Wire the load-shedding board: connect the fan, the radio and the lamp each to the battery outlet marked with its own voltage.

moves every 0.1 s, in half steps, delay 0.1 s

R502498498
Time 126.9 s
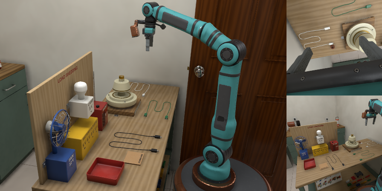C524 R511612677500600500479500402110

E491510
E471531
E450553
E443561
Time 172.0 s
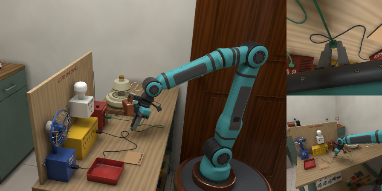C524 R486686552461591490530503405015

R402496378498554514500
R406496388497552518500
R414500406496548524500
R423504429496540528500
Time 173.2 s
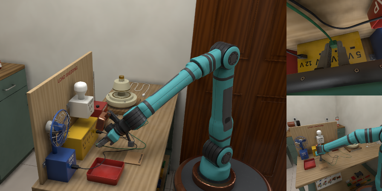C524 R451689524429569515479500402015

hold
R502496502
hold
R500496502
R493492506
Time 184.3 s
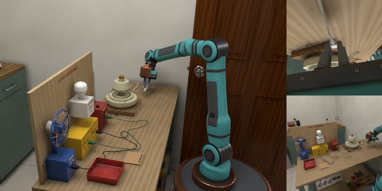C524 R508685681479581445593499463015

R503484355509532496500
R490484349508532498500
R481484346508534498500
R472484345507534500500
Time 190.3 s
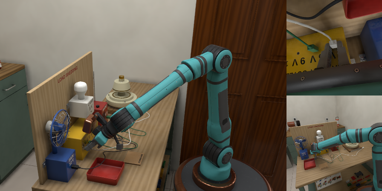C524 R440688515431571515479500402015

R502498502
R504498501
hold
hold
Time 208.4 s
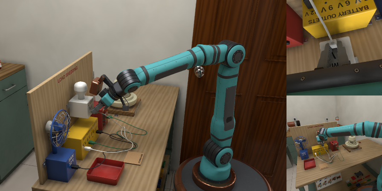C524 R444653538431571515479500402015

hold
hold
R493498504
R500498502
R504498501
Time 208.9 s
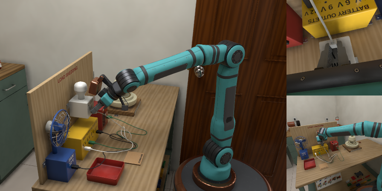C524 R444653538432572515479500402015

R506498501
hold
hold
R505496503500500500521
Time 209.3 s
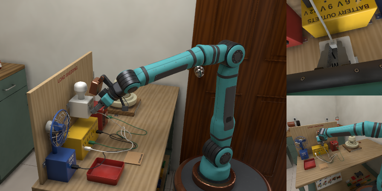C524 R444653538430570515479500402015

hold
R504496501
hold
R504496499
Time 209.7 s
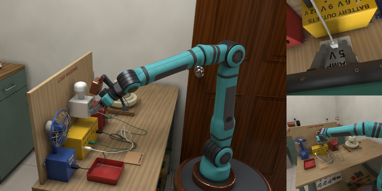C524 R444653538431570515479500402036

R508492500
R518482498
R534468495
R553454491500500498500
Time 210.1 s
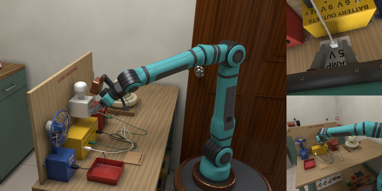C524 R446651538431570515479500402036

R572446484
R592444480499500496500
R609446474499500494500
R611452474496500493500
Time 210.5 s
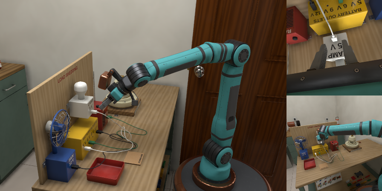C524 R459642534432572515479500402036

R603460476496500493500
R580472481498500492500
R552482487
R527490494499500496500
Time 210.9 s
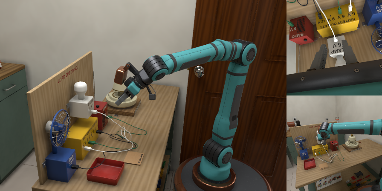C524 R476636530435574514479500402036

hold
R506496501
hold
hold
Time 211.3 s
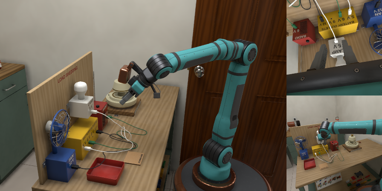C524 R478635529436575513479500402036

hold
hold
hold
hold
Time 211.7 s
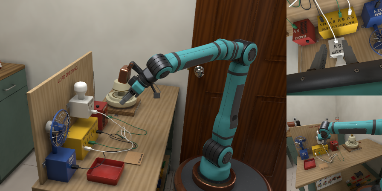C524 R478635529436575513479500402036

hold
hold
hold
hold
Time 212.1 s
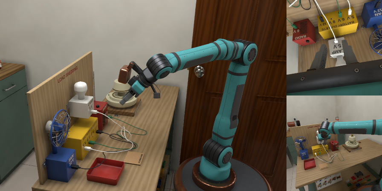C524 R478635529436575513479500402036

done
